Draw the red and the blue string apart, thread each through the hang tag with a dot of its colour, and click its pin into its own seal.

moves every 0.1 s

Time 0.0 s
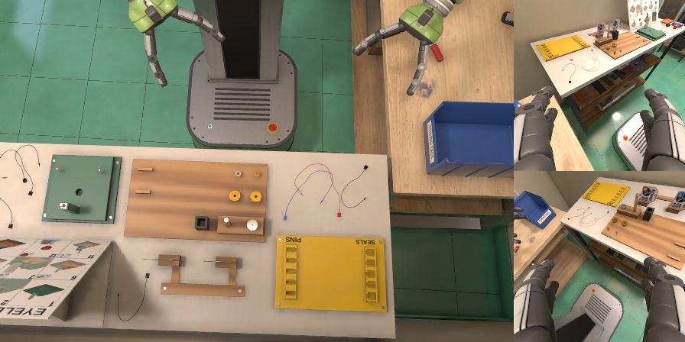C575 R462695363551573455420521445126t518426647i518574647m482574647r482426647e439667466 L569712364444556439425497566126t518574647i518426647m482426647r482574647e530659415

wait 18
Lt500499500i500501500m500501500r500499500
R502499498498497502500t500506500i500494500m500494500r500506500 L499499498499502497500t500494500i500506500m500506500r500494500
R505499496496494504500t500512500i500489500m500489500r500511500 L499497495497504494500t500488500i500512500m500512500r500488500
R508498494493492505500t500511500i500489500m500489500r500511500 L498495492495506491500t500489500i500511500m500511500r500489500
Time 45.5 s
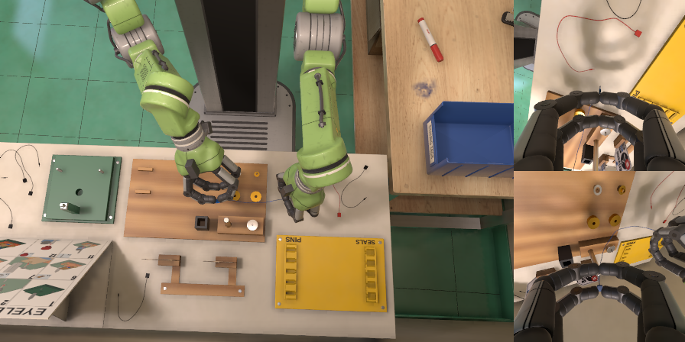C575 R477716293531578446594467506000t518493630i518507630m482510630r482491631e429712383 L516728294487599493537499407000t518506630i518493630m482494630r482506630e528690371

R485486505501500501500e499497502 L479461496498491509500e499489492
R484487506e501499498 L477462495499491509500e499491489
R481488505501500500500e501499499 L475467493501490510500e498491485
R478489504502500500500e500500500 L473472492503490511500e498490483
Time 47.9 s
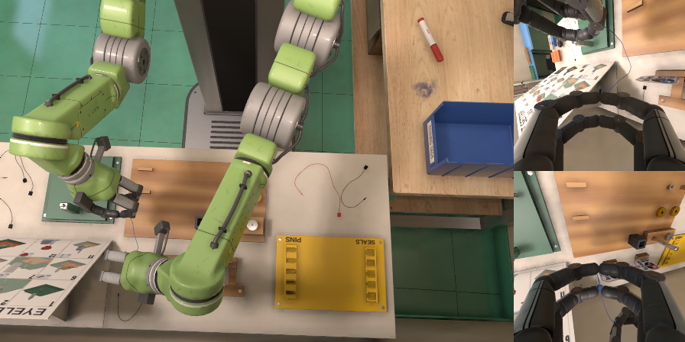C575 R428714286525593473596472495000t518493630i518507630m482510630r482491631e426700365 L430708256431572511571570488000t518506630i518493630m482494630r482506630e503672320

R502517492505500501500 L491527490502497501500
R505519493505500501500 L496530493501498500500
R506520494505501502500 L500531496500498500500
R508520494505501501500 L503530498
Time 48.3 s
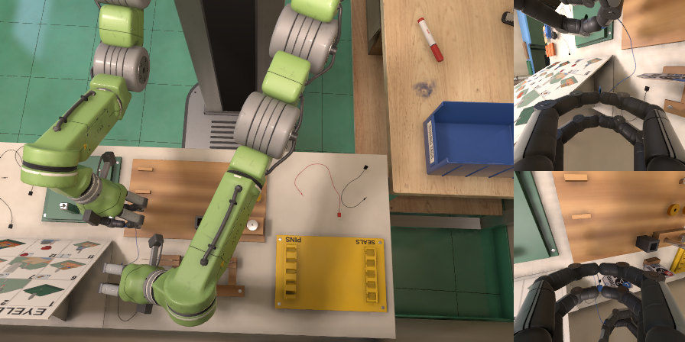C575 R429723283523595481596475492000t518493630i518507630m482510630r482491631e426702361 L426720252430571511571570493000t518506630i518493630m482494630r482506630e501673316

R509520494505500501500 L504528499
R509518494504500501500 L504524499
R508516494504500501500 L504520499
R507514495503500501500 L504516500
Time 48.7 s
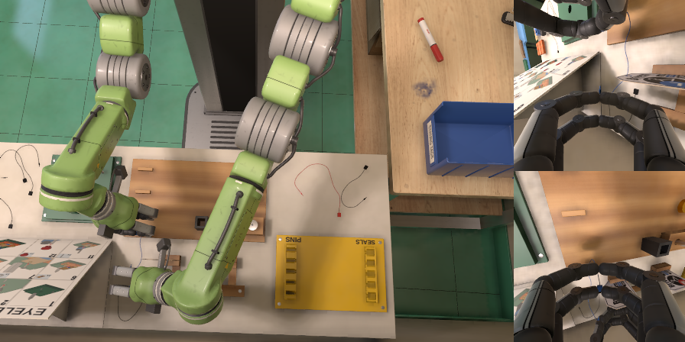C575 R433731279522597488597476490000t518493630i518507630m482510630r482491631e427703357 L428732251430571511571571493000t518506630i518493630m482494630r482506630e501675315

R506510497502500501500 L503511501
R505507498502501500500 L502508502
R503505499 L502505502
R502502500500500500500 L502502501
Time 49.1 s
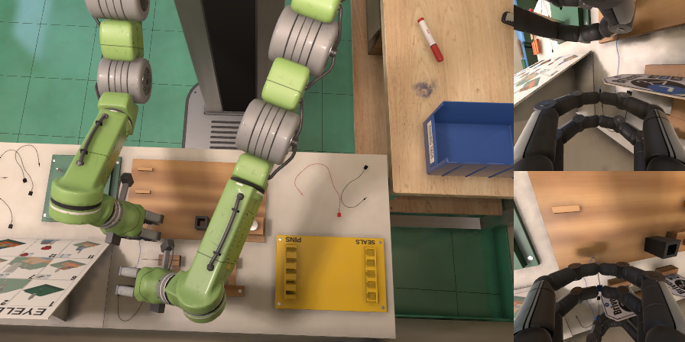C575 R435736278522597491597477488000t518493630i518507630m482510630r482491631e427704355 L428736251430571510571571493000t518506630i518493630m482494630r482506630e502676315

R502500501
R501500501
hold
hold
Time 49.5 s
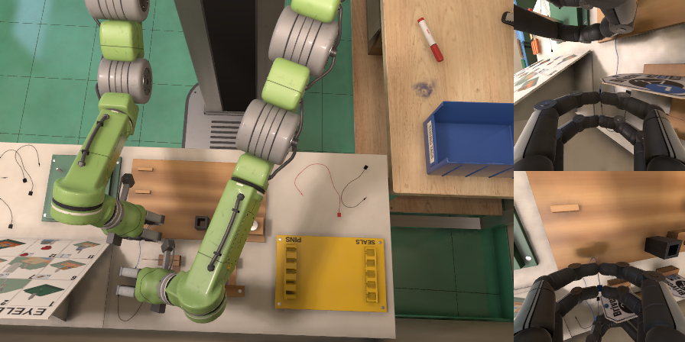C575 R435736278522597491597477489000t518493630i518507630m482510630r482491631e427704355 L429736251430571510571570493000t518506630i518493630m482494630r482506630e502676315

hold
hold
R502499501 L501499502
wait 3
R502499498 L507500503
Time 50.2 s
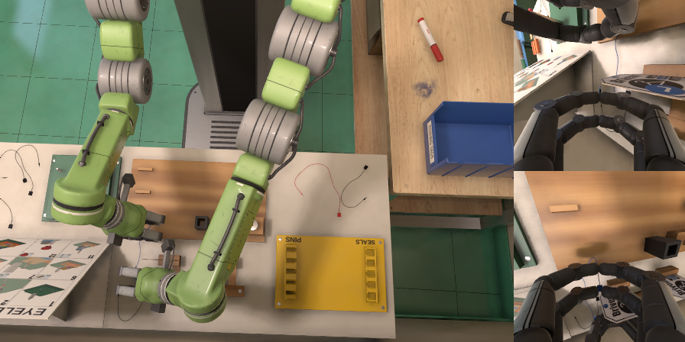C575 R435736278522597491597477489000t518493630i518507630m482510630r482491631e427704355 L429736251430571510571570493000t518506630i518493630m482494630r482506630e502676315

R504500495 L513501505
R505501493 L514501506
R505500493 L511500506
R504500493 L506500506
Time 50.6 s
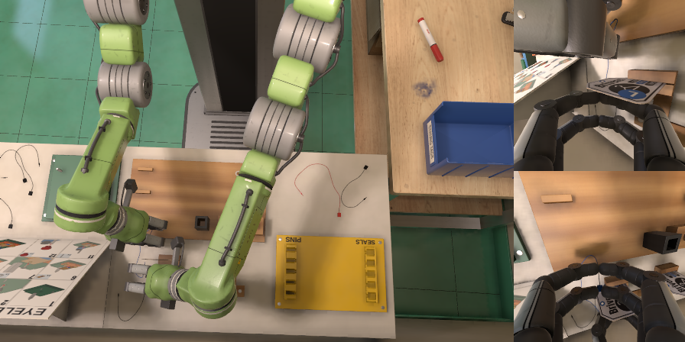C575 R436736275522597491597477489000t518493630i518507630m482510630r482491631e428704352 L433737252430571510571570493000t518506630i518493630m482494630r482506630e505680318

R503500493 L502499506
R502499495500500500500 L501499506
R500499496 L501499506
R500499496 L501499506
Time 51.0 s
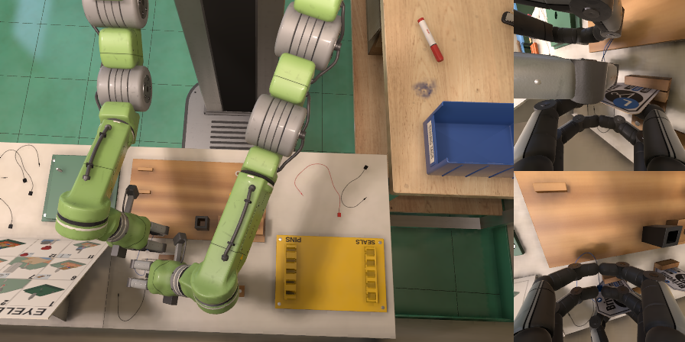C575 R437736272522597491597477489000t518493630i518507630m482510630r482491631e428703350 L434737255430571510571570493000t518506630i518493630m482494630r482506630e506682320

R500499497 L501498505
L501499504
R501499500
hold
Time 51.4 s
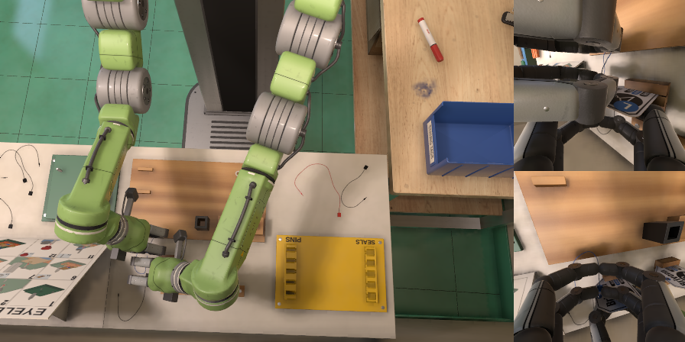C575 R437737271522597491597477489000t518493630i518507630m482510630r482491631e428703349 L434737256430571510571570493000t518506630i518493630m482494630r482506630e506683321

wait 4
R500499500
R499499499
R499499499
hold
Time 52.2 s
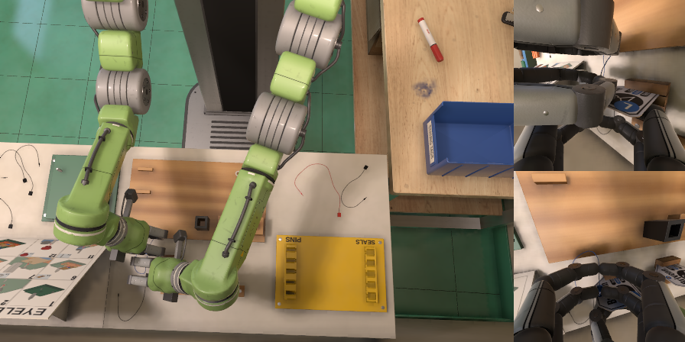C575 R437736270522597491597477489000t518493630i518507630m482510630r482491631e428703348 L434737256430571510571570493000t518506630i518493630m482494630r482506630e506682321

R501499500
hold
hold
R500499501
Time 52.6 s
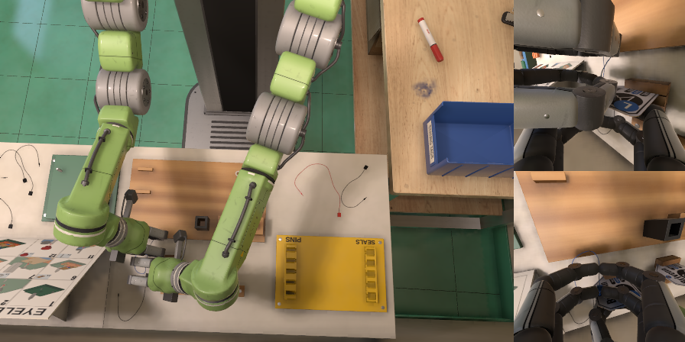C575 R437736270522597491597477489000t518493630i518507630m482510630r482491631e428703348 L434737256430571510571570493000t518506630i518493630m482494630r482506630e506682321

R500499500
hold
hold
hold
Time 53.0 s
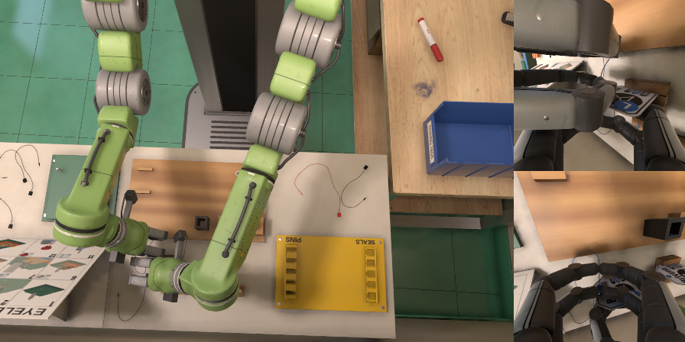C575 R437736269522597491597477489000t518493630i518507630m482510631r482491630e428703347 L434737256430571510571570493000t518506630i518493630m482494630r482506630e506682321

hold
Lt500497498i500505497m500505497r500495497
Lt500500501i500501500m500501500r500499500
Lt500502500i500499500m500498500r500502500
Lt500507500i500493500m500493500r500507500
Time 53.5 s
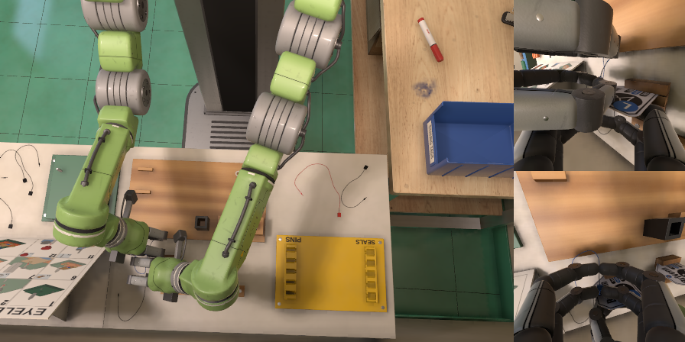C575 R437736269522597491597477489000t518493630i518507630m482510631r482491630e428703347 L434737256430571510571570493000t518508631i518493631m482493631r482507631e506682321

Lt500507500i500493500m500493500r500507500
Lt500505500i500494500m500494500r500506500
hold
hold
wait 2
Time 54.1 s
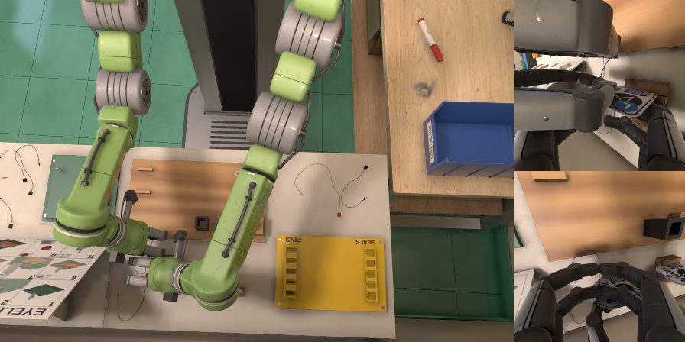C575 R437736269522597491597477489000t518493630i518507630m482510630r482491630e428703347 L434737256430571510571570493012t518514631i518486631m482486631r482514631e506682321

L501499497
L502498493
R501499503 L507493492
R501499505 L513487494
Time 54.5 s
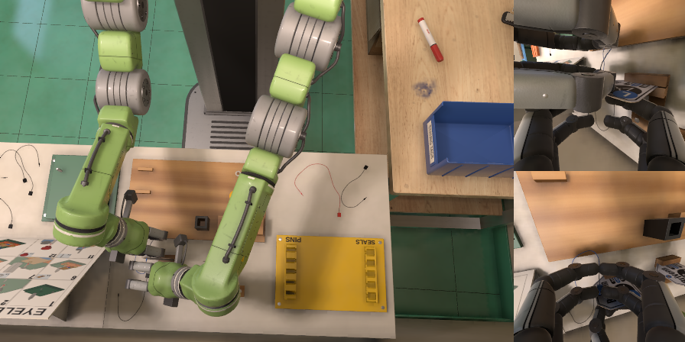C575 R437736270522597491597477489000t518493630i518507630m482510631r482491630e428703348 L435736253430571510571570493013t518514631i518486631m482486631r482514631e506680319

R501499506 L519479497
R501500507 L524472500
R502500508 L527465502
R502500509 L528462504
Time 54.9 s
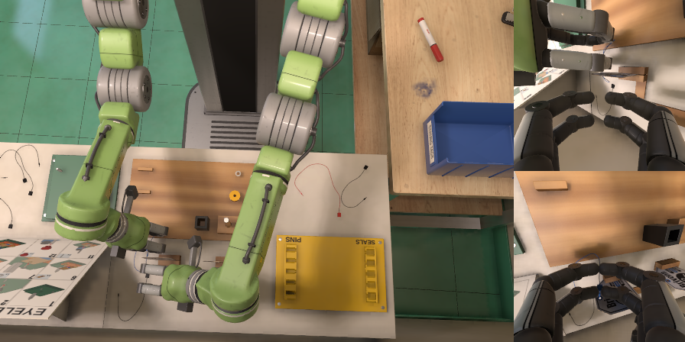C575 R437737272522597491597477489000t518493630i518507630m482510631r482491630e428703350 L445724252430571510571570493013t518514631i518486631m482486631r482514631e511679320

R501500511 L532464505499501499500
R501500513 L536470506497503496500
R500501515501497502500 L541479507494505492500
R498501517501494503500 L546488506491507489500
